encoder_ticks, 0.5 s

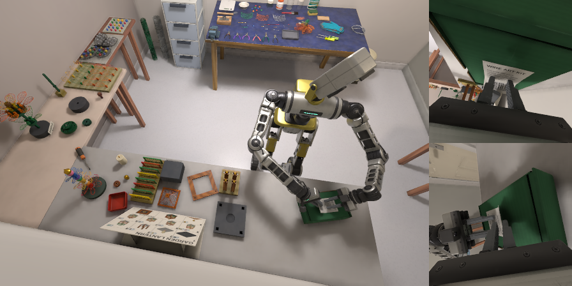R joints 77 14 -84 67 -68 44 -152, 547 109 101, 10 79 -61, 21 -61 -76, 10. L joints 47 41 -37 88 89 -73 135, 535 160 91, 23 -68 -70, 95 31 1, 26. Torso joints 355. Base. Camera 924 -357 1232, -49 -12 -86, -21 98 -2
2921,2202,1094,2806,1269,2554,322,10,2582,2520,1627,3046,3057,1213,3579,26,355,0,0,2048

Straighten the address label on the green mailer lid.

2940,2231,1110,2821,1280,2584,321,10,2591,2525,1627,3050,3060,1195,3591,26,354,0,0,2048
